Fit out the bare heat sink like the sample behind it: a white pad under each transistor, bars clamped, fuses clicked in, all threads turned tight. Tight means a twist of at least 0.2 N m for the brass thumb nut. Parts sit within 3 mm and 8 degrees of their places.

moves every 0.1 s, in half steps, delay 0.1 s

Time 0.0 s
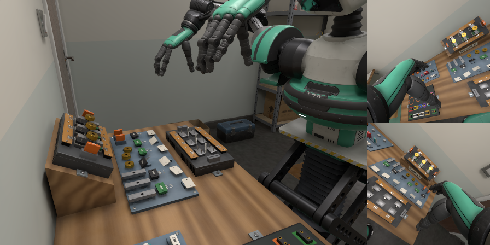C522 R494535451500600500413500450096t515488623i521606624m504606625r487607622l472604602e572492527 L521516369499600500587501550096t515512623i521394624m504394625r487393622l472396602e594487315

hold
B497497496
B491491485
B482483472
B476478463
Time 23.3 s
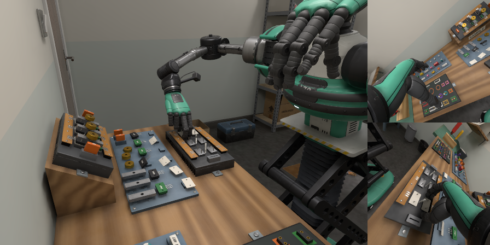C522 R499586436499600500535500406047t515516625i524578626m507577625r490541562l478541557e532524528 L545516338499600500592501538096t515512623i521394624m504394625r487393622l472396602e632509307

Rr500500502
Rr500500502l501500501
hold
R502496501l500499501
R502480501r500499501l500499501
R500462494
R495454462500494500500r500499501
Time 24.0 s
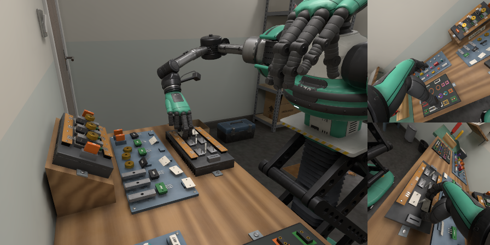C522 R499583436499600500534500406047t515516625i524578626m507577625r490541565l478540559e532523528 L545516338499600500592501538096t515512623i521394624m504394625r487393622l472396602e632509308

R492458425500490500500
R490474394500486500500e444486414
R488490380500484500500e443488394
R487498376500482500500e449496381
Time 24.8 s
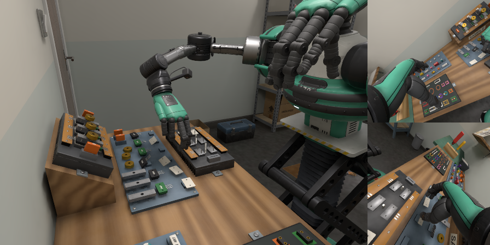C522 R495577398500600501552500414047t515516625i524578626m507577625r490540566l478539559e516521492 L545516338499600500592501538096t515512623i521394624m504394625r487393622l472396602e632509307

R496552471
R497546495
R499530502
hold
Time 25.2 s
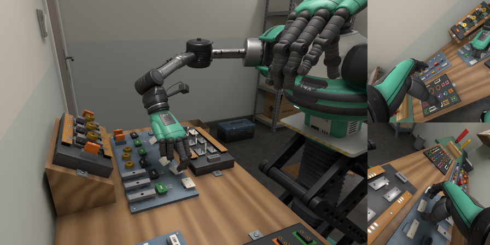C522 R494586389500600500555500416047t515516625i524578626m507577625r490540566l478539559e515526481 L545516337499600500592501538096t515512623i521394624m504394625r487393622l472396602e632509308

R502504501
hold
hold
hold
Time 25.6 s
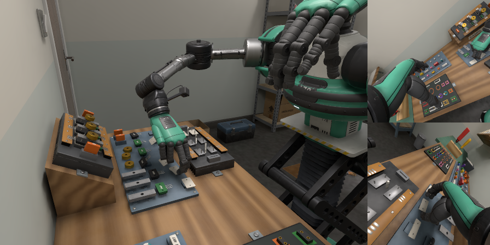C522 R494588389499600500555500416047t515516625i524578626m507577625r490540566l478539559e515527482 L545516338499600500592501538096t515512623i521394624m504394625r487393622l472396602e632509308

hold
R500504500
R500512500
R500516500
R500516500
R500512500
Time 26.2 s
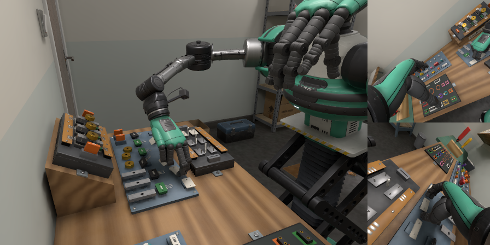C522 R494590389499600500555500416047t515516625i524578626m507577625r490540566l478539559e515528482 L545516337499600500592501538096t515512623i521394624m504394625r487393622l472396602e632509308

R500506500t500504500i500497500m500497500
R500502500t500506500i500494500m500495500
hold
Rt500506500i500495500m500495500
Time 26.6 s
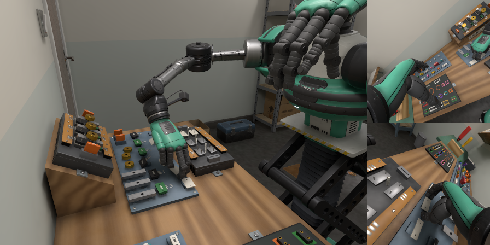C522 R494591389499600500555500416042t515518625i524575626m507575625r490540566l478539559e515528481 L545516338499600500592501538096t515512623i521394624m504394625r487393622l472396602e632509308

Rt500504499i499498500m499498500
Rt500507498i499497499m499497499r500501498l501500498
Rr500500497
Rt500507499i500496499m500497499r500500497l501500497
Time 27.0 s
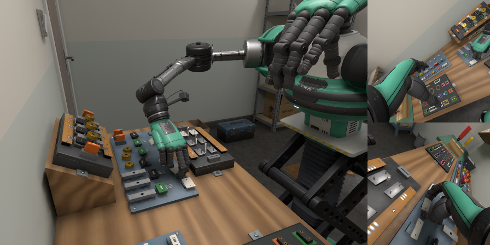C522 R494591389499600500555500416036t515520624i524571626m506572625r490540565l478539559e515528481 L545516338499600500592501538096t515512623i521394624m504394625r487393622l472396602e632509308

Rr500500497
Rr500500497l500500498
Rl500500498
R500498500
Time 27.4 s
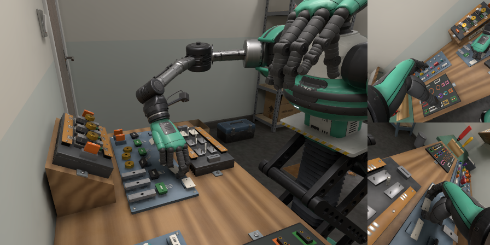C522 R494591389499600500555500416036t515520624i524571625m506571625r490540561l479540555e515529481 L545516338499600500592501538096t515512623i521394624m504394625r487393622l472396602e632509308

R500484500r500501498l500501498
R502464501
R508436512e500466521
R518422528498504499500e502456544
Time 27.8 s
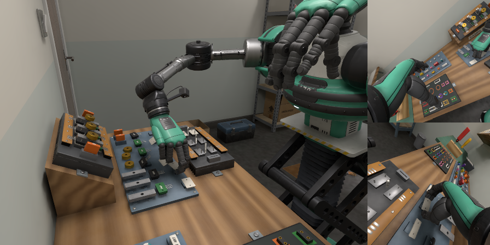C522 R494587389499600500555500416036t515521624i524571625m506571625r490541559l478541553e515527482 L545516337499600500592501538096t515512623i521394624m504394625r487393622l472396602e632509308

R533440560498510499500e510462584
R550472589501514498500e521478615
R557492603501516498500e532488621
R560496603501516498500e543496620
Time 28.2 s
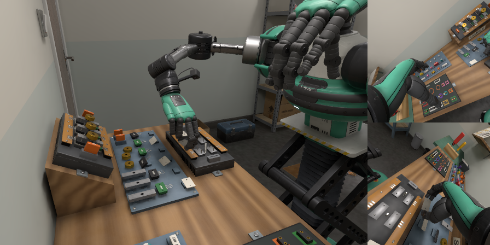C522 R502576403499600500548500412036t515521624i524571625m506571625r490541559l478541553e517520498 L545516337499600500592501538096t515512623i521394624m504394625r487393622l472396602e632509307

R556500595501514498500e547500605
R548504582501512498500e550500592
R533514560500510500500
R522526539501506498500
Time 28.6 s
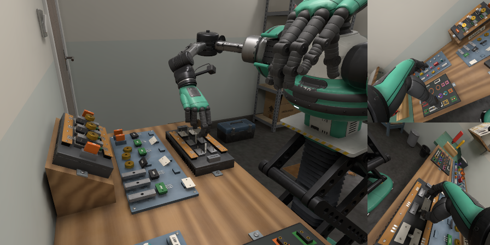C522 R512577422499600500539500408036t515521624i524571625m506571625r490541559l478541553e526519520 L545516338499600500592501538096t515512623i521394624m504394625r487393622l472396602e632509308

R513528519
R503522505
hold
R500504500
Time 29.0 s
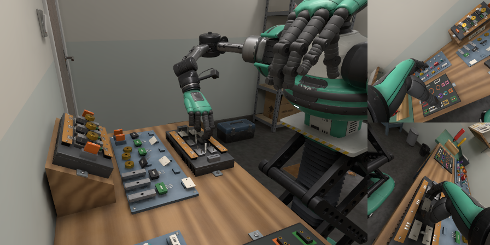C522 R514582425500600500537500407036t515521624i524571625m506571625r490541559l478541553e530521526 L545516337499600500592501538096t515512623i521394624m504394625r487393622l472396602e632509308

hold
hold
hold
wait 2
R498502499500502500500
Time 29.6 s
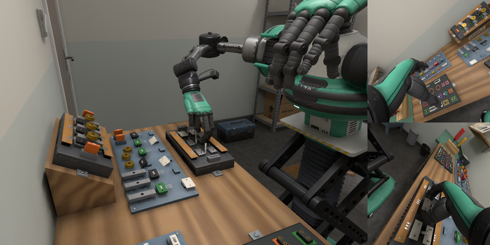C522 R514582425500600500537500407036t515521624i524571625m506571625r490541559l478541553e530521525 L545516338499600500592501538096t515512623i521394624m504394625r487393622l472396602e632509308

R498504499
R500506497500502500500
R500506497
R498508499
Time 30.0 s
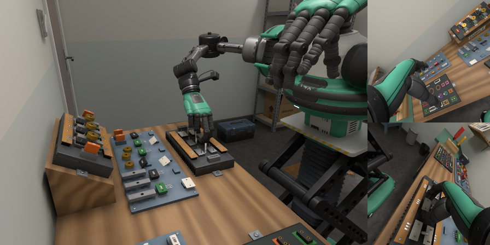C522 R514583425500600500536500407036t515521624i524571625m506571625r490541559l478541553e530521525 L545516338499600500592501538096t515512623i521394624m504394625r487393622l472396602e632509308

R500508500
R502510501
R502510501
R500508500
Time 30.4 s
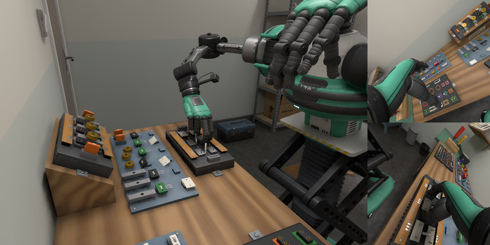C522 R514585425500600500536500407036t515521624i524571625m506571625r490541559l478541553e529522525 L545516338499600500592501538096t515512623i521394624m504394625r487393622l472396602e632509308

R500506500t500505500i500498500r500501500
Rt500502500i500499500m500499500r500501500
Rt500499500i500501500m500501500r500499500
Ri500501500m500502500r500499500
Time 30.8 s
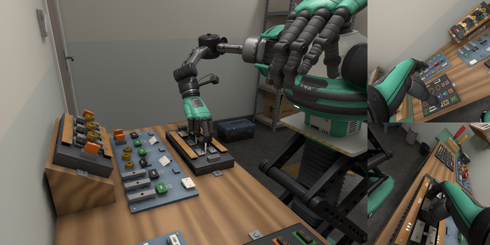C522 R514586425500600500536500407036t514520625i524571625m506572625r490542559l478541553e529523525 L545516338499600500592501538096t515512623i521394624m504394625r487393622l472396602e632509308

Rt500498500i500502500m500502500
Rt500497500i500503500m500503500
Rt500495500i500504500m500504500
Rt500495500m500503500
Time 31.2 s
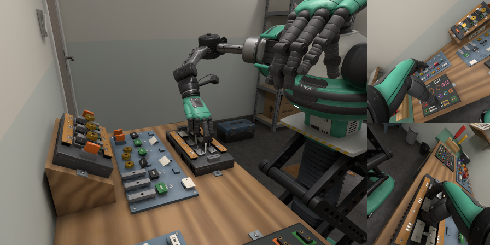C522 R514586425500600500536500407041t514518624i524574625m506575625r490541559l478541553e529523525 L545516338499600500592501538096t515512623i521394624m504394625r487393622l472396602e632509308

Rt500495500
hold
hold
hold
hold
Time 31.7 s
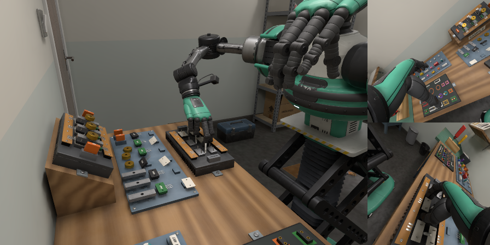C522 R514586425500600500536500407048t514513624i524576625m506577625r490541559l478541553e529523525 L545516338499600500592501538096t515512623i521394624m504394625r487393622l472396602e632509308

R500478500t501500500
R498458493
R489450460t500502500i500501500r500500502l500500502
R481458421r500500504l501498503e457476433
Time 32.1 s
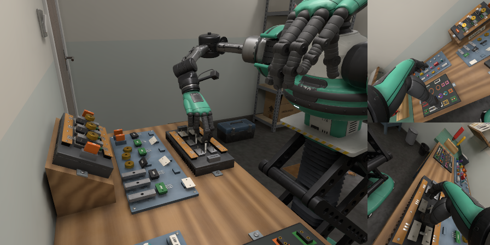C522 R514581424500600500536500407049t515513624i524576625m506577625r490541559l478541553e529522525 L545516338499600500592501538096t515512623i521394624m504394625r487393622l472396602e632509308

R474474392500500500500t500502500l501498503e446478400
R468492376m500501500r500500504l501498503e449488387
R468498371l500500502e458494379
R471502373e470500378
